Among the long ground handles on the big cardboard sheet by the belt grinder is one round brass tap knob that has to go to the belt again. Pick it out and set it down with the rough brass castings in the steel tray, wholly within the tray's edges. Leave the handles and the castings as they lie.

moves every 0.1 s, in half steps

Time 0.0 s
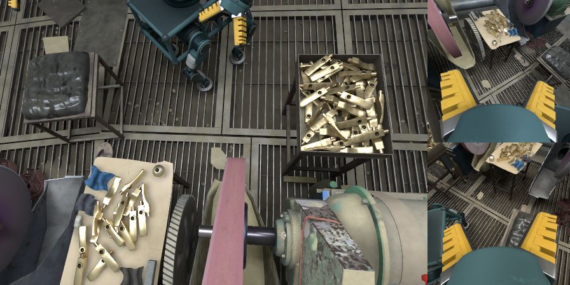C572 R340657427539564434417493444087e329551498 L491648375446560442425497566087e529535400

hold
L493506491501500498500
L482518475505502493497
L469532455509504489500
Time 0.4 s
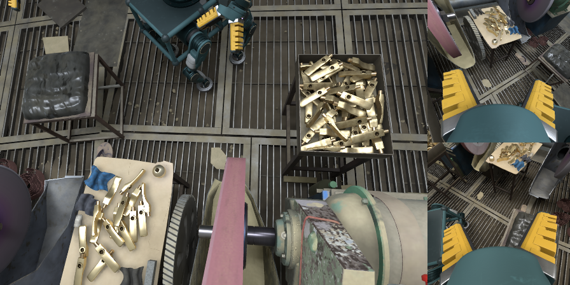C572 R340657427539564434417493444087e329551498 L488651371447563444426497567084e528536398

L458540440512506487500
L451548430512506486500
L448550427513506484496
L445552424513504484500
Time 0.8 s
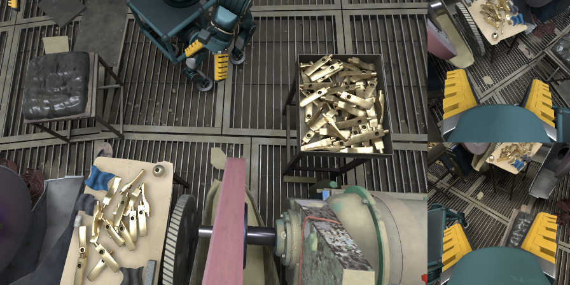C572 R340657427539564434417493444087e329551498 L477661356452574452429499570081e519542387

L445552424510504485500e450540447
L446552424509504489500
L448554425508504490496
L446556426505504493500
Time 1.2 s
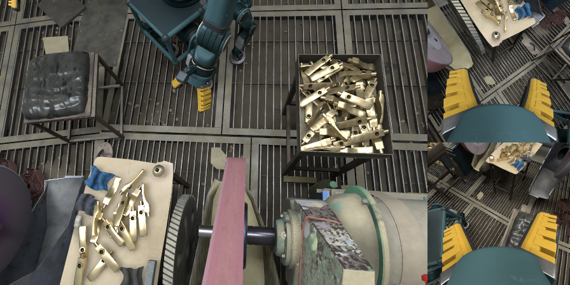C572 R340657427539564434417493444087e329551498 L467671341456580459431499572077e509552376

L445556428502504496500
L447558429
L447560429499502497496e466576471
L445562433e470580477
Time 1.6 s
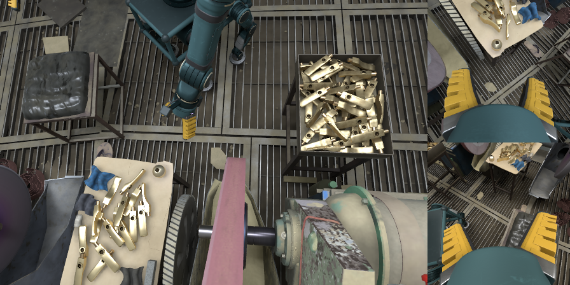C572 R340657427539564434417493444087e329551498 L453686323457581461433500574074e500567368

L446562435500502500497e471588482
L448564438500504500500
L447568440498504499497
L453564446
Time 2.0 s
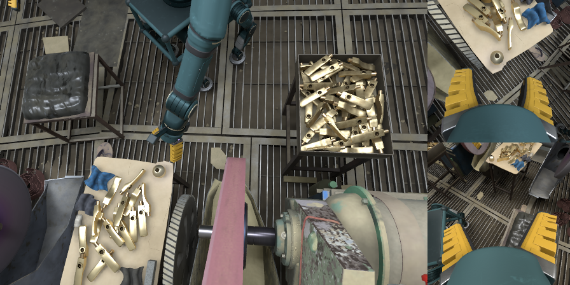C572 R340657427539564434417493444087e329551498 L441700310456581462435500576070e494588365

L459558457
L470548468
L477538476
L487524484
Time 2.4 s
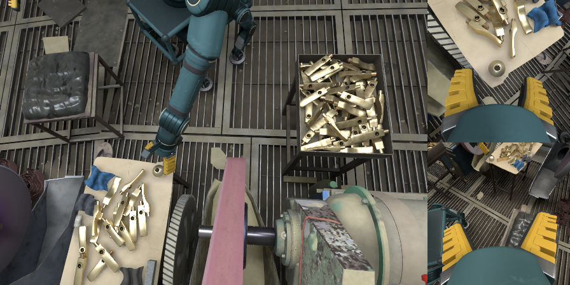C572 R340657427539564434417493444087e329551498 L435710304456581462434500576070e490607368

L496510494500500500497
hold
hold
hold
hold
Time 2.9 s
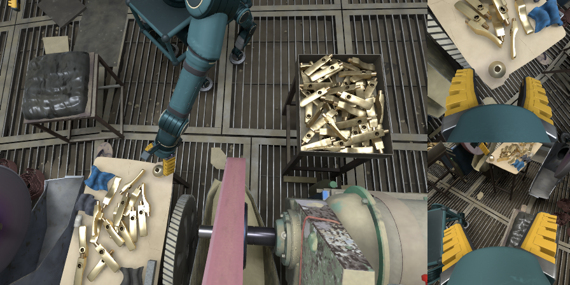C572 R340657427539564434417493444087e329551498 L435711303456581462434500576068e490609368

L490518492
L481536484499502502500
L479546483
L483546482
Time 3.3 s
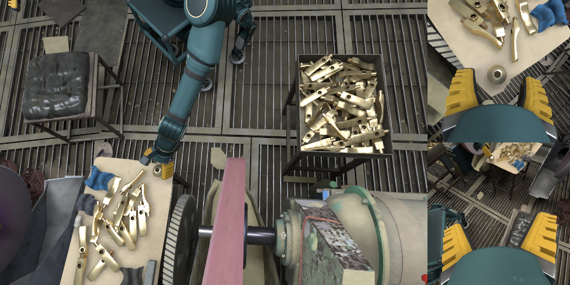C572 R340657427539564434417493444087e329551498 L432717300455581462435500576068e487621372

L484542485
L489538489
L490530492
L493526497
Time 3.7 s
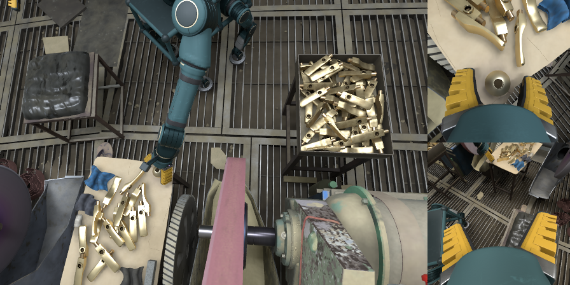C572 R340657427539564434417493444087e329551498 L429725298455581462435500576068e475633378

L498518499
hold
hold
L500498500500498500460
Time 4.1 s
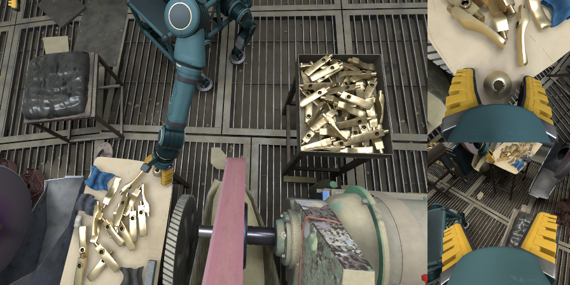C572 R340657427539564434417493444087e329551498 L429727298455581462435500576068e471636380

L500500500500498500460
L500500500500500500460
hold
hold
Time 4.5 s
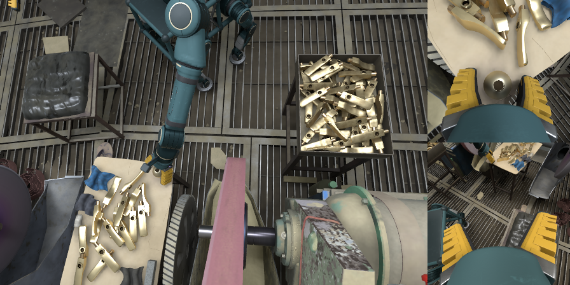C572 R340657427539564434417493444087e329551498 L429727298455581462435500576056e471635380

L500500500500500500460
L500502500500500500490
L500502500500500500490
L500498500500500500490
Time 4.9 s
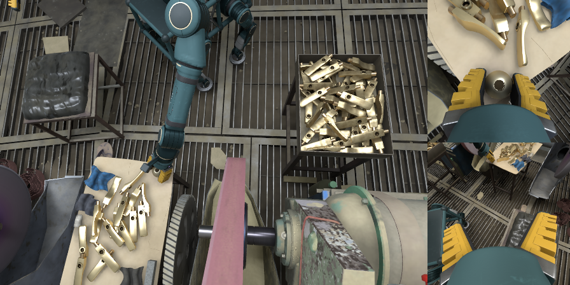C572 R340657427539564434417493444087e329551498 L429727298455581462435500576041e472635379

L500484500500500500490
L500462500
L507442503
L514432512
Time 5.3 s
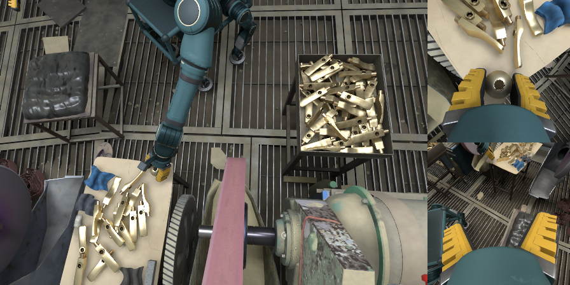C572 R340657427539564434417493444087e329551498 L429720298455581461435500576040e481627375

L522434520
L525440523
L523452522
L518462518
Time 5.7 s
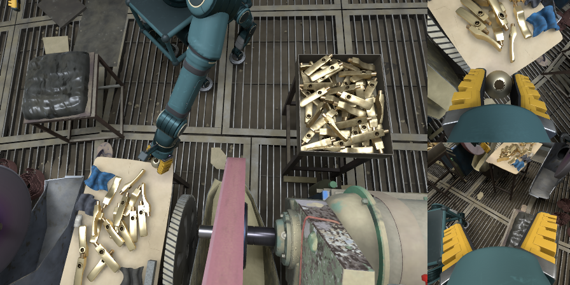C572 R340657427539564434417493444087e329551498 L434707303455581461435500576040e491607368

L509478510
L503492503
hold
hold
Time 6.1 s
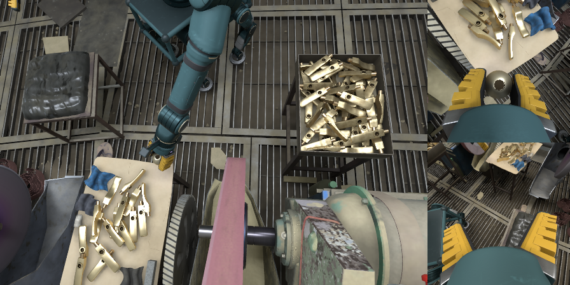C572 R340657427539564434417493444087e329551498 L435705304455581462435500576040e492603367

L517490518500496500500
L537482537500492500500e478420480
L557472551501486498500e479402483
L568472560503482497500e487410490
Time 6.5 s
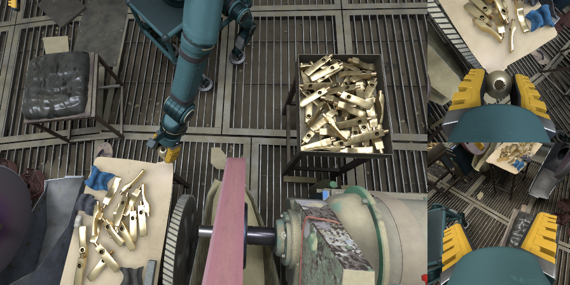C572 R340657427539564434417493444087e329551498 L442702311457581459430500572040e489589364

Re500502500 L580470565502480496500e497420497
L583470568501480498500e506430502
L583472568503478499500e517442507
L583474566503478499500e532456511
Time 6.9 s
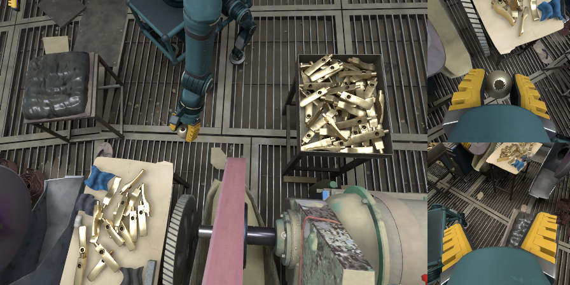C572 R340657427539564434417493444087e329551498 L459695326465582454420500560040e490573364

L586476565503476499500
L586478561503476499500
L588480559501476498500
L590480556500474500500e552478521
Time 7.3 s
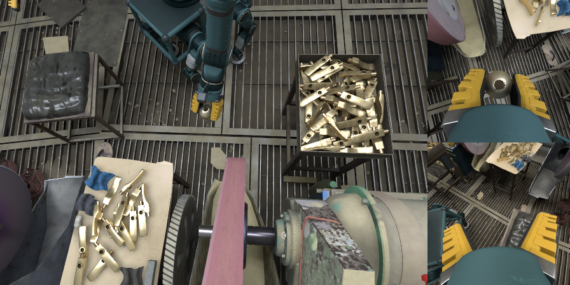C572 R340657427539564434417493444087e329551498 L479690339475583450410500545040e498566367

L592484555502474501500e557482525
L596486552503474499500e554484526
L596490550501472498500
L599492544500470500500
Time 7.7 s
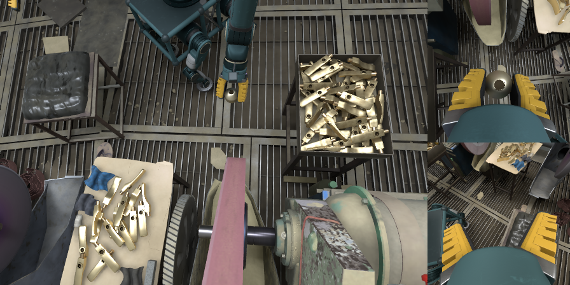C572 R340657427539564434417493444087e329551498 L499687351486583446403500525040e510562373

L600496541500470500500
L602498535500470500500
L603504529500468500500e552504532
L605508523500468500500e553510534
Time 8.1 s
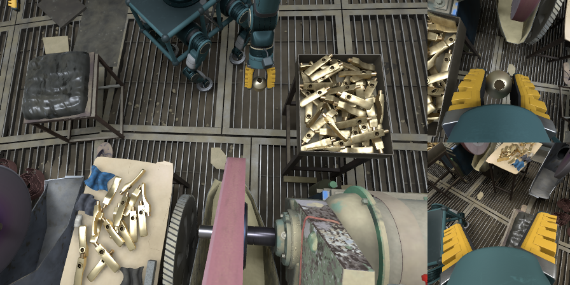C572 R340657427539564434417493444087e329551498 L522687359499583444400500502040e521562379

L607512519498468499500
L607512518498470499500
L608514516498472499500
L610516516498472499500
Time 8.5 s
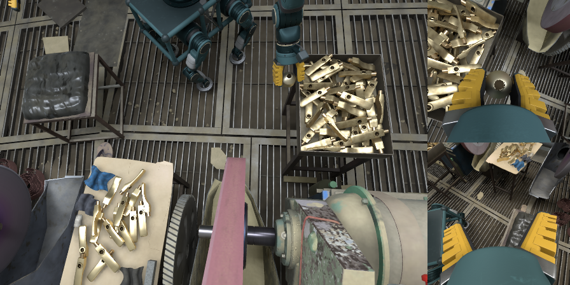C572 R340657427539564434417493444087e329551498 L545690363512583445402500479040e531566386

L606518515498474499500
L604524516498476499500e540536534
L594534514498478499500e540544535
L584542512499482497500
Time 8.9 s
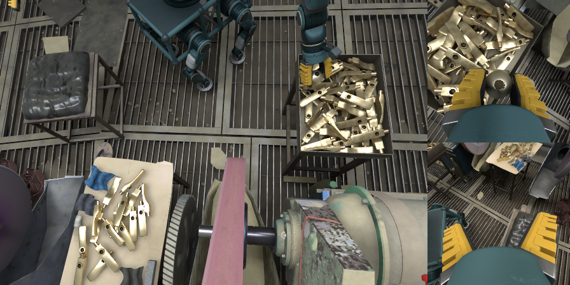C572 R340657427539564434417493444087e329551498 L567696366522582447408499462040e540573394

L567548510499488497500
L547544506498492499500
L530538506498494499500
L516530502
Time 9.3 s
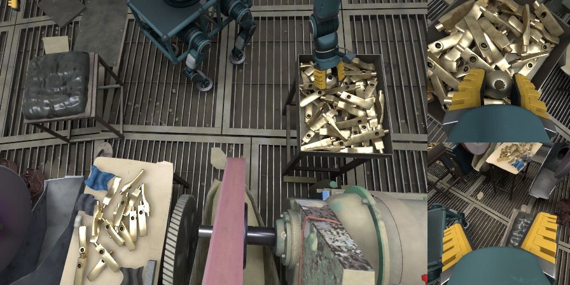C572 R340657427539564434417493444087e329551498 L579706368526581447411500455040e544585398

L506514500
L502504501
hold
hold
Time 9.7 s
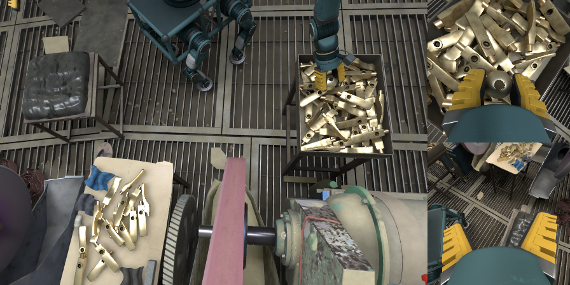C572 R340657427539564434417493444087e329551498 L580708368527581448411500455040e544587399

hold
L498502499
L499508497
L499510497
L499510497
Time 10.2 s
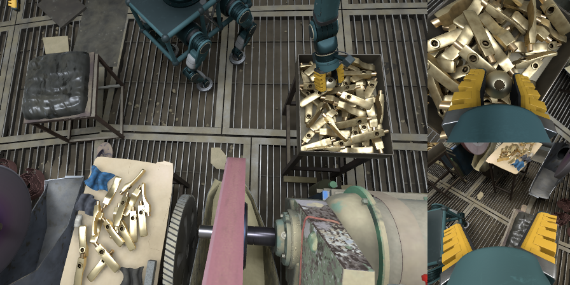C572 R340657427539564434417493444087e329551498 L580710367527581448411500455040e544589398

L498508499
L500508500
L500506500
L500506500
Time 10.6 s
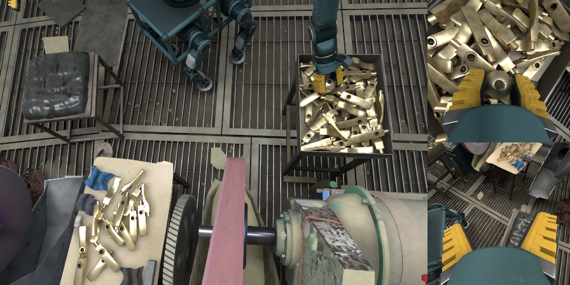C572 R340657427539564434417493444087e329551498 L580712367527581448411500455040e544591399

L500504500
L500504500
L500506500
L500506500
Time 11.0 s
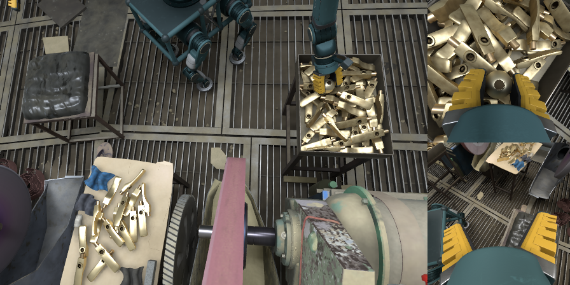C572 R340657427539564434417493444087e329551498 L580713367527581447411500455040e544592399

L500498500
hold
hold
hold
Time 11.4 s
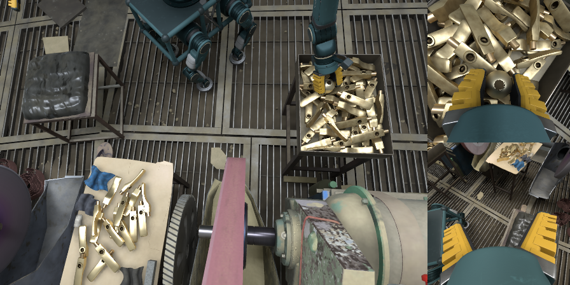C572 R340657427539564434417493444087e329551498 L580712367527581448411500455040e544592399

hold
hold
L500500500500500500520
hold
hold
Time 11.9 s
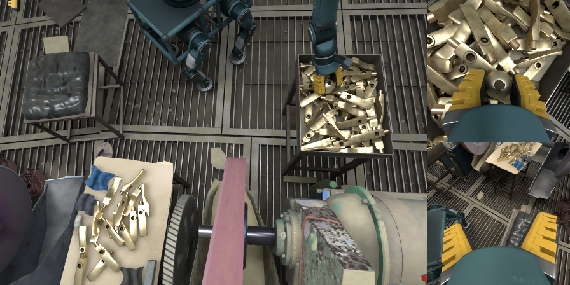C572 R340657427539564434417493444087e329551498 L580713367527581448411500455040e544592399

hold
hold
hold
L499496502
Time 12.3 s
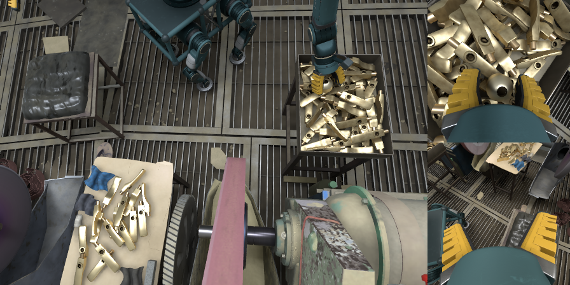C572 R340657427539564434417493444087e329551498 L580712367527581447411500455057e544592399

L497480503
L498460506500500500505
L495438511
L491428518500500500517
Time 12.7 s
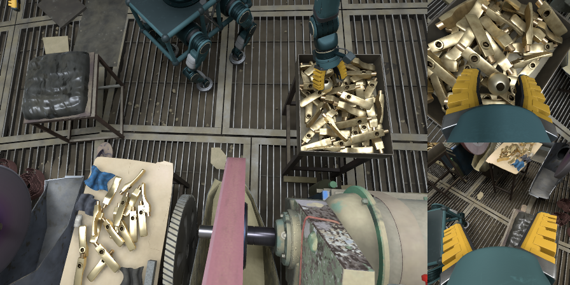C572 R340657427539564434417493444087e329551498 L579704368527581447411500455057e544583398

L488422525
L485428531500500500525
L486434529
L488446525501500503504
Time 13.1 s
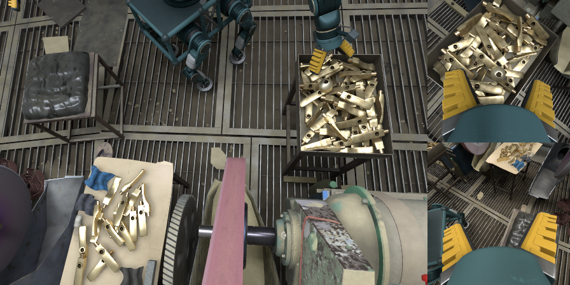C572 R340657427539564434417493444087e329551498 L576688374527581447411500455083e543567398

L492456520
L494468515500500500500
L496484505
hold
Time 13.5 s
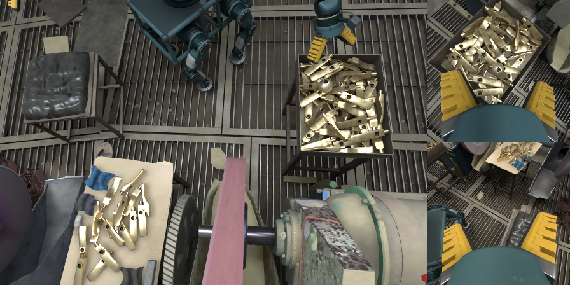C572 R340657427539564434417493444087e329551498 L575681378527581448411500455087e542559399

hold
hold
hold
hold
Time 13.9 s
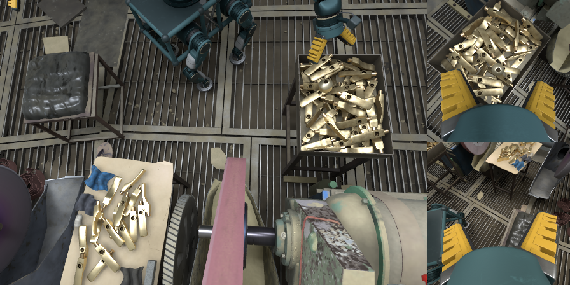C572 R340657427539564434417493444087e329551498 L575681377527581448411500455087e542560399

hold
hold
hold
hold
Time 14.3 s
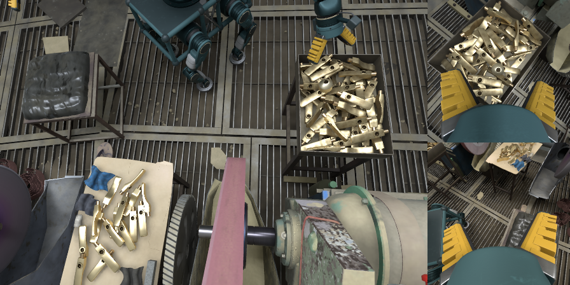C572 R340657427539564434417493444087e329551498 L575681377527581448411500455087e542560399

done
